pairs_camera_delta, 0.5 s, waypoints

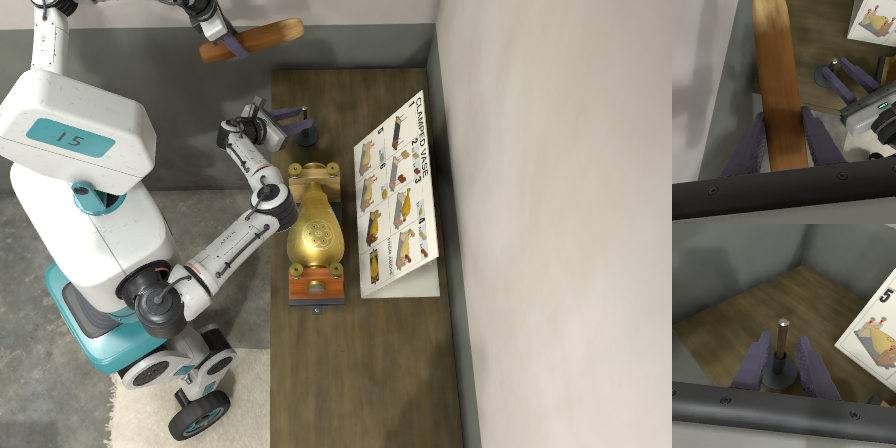R -88 -278 1956, 62 -27 74, 66 69 -30, 36. L -236 -434 1817, 33 26 91, 37 85 -38, 46. Base. Camera 1769, 2 -41 -91

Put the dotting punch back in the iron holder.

R: position x=-22 y=+54 z=-197 rotation rx=-7.9 ry=+4.1 rz=+2.8 | L: position x=+0 y=+0 z=-1 rotation rx=+0.1 ry=+0.2 rz=-0.1 grip=-10 | base forward=+0 left=+0 turn_left=+0.0
